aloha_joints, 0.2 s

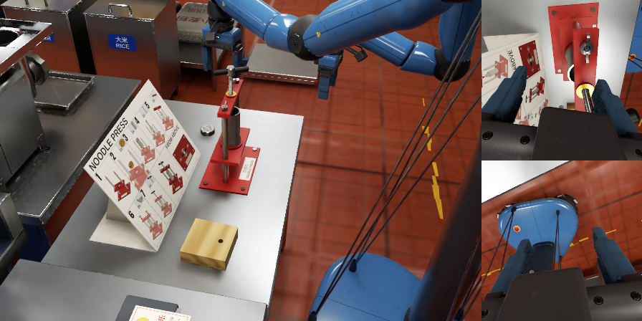R joints 0 -12 122 0 -110 0, 352 -216 965, 0 0 -100, 0 -100 0, 74. L joints -27 46 53 0 -99 -66, 624 -58 1045, 0 0 -100, -100 4 0, 83. Torso joints 814. Base. Camera 89 1028 1698, 31 -71 -63, -91 -41 1
[-0.466, 0.810, 0.921, -0.004, -1.730, -1.150, 0.88, -0.005, -0.213, 2.129, -0.002, -1.920, 0.000, 0.79, 0.814, 0.000, 0.000, 0.000]

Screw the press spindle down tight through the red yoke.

[-0.444, 0.693, 1.133, -0.001, -1.825, -1.129, 0.88, -0.009, -0.212, 2.129, -0.003, -1.920, 0.004, 0.79, 0.814, 0.000, 0.000, 0.000]
